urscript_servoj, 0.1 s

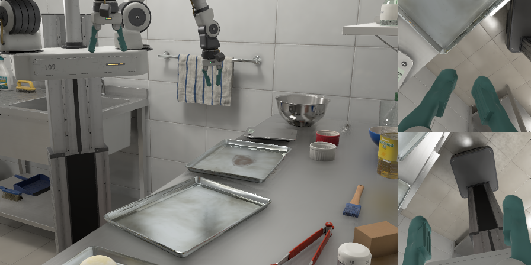R joints -28 7 8 118 -1 55 36, 339 21 1321, 0 0 -100, 0 -100 0, 72. L joints 88 22 2 137 8 16 -112, 94 471 1166, 6 8 -99, -33 -94 -10, 16. Torso joints 951. Camera 1507 -266 1406, -87 42 -26, 43 90 0
servoj([-0.4805, 0.1151, 0.1434, 2.0658, -0.0208, 0.9611, 0.6350]) # right
rq_move(0) # right
servoj([1.5280, 0.3793, 0.0392, 2.3975, 0.1316, 0.2790, -1.9552]) # left
rq_move(197) # left
set_torso([0.951])

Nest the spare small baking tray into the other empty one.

servoj([-0.4809, 0.1154, 0.1436, 2.0652, -0.0213, 0.9617, 0.6358]) # right
servoj([1.6329, 0.5539, 0.1657, 2.4658, 0.1114, 0.0025, -2.1129]) # left
